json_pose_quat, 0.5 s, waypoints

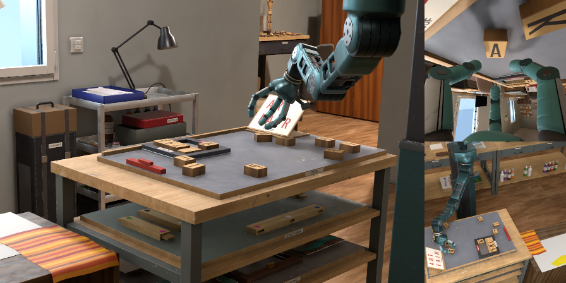R 625 -306 942, 34 50 -80, -49 82 30, 53, tips 0 -35 152, 30 17 152, -30 18 152. Base. Camera -729 1383 1347, 66 -72 -22, -73 -68 3
{"arm": {"position": [0.625, -0.306, 0.942], "rotation": [0.233, -0.210, 0.925, 0.217], "gripper": 0.053, "thumb": [0.000, -0.035, 0.152], "index": [0.030, 0.017, 0.152], "middle": [-0.030, 0.018, 0.152]}, "base": [0.000, 0.000, 0.000]}

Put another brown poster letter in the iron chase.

{"arm": {"position": [0.633, -0.294, 0.924], "rotation": [0.232, -0.210, 0.925, 0.216], "thumb": [0.000, -0.034, 0.152], "middle": [-0.030, 0.017, 0.152]}}
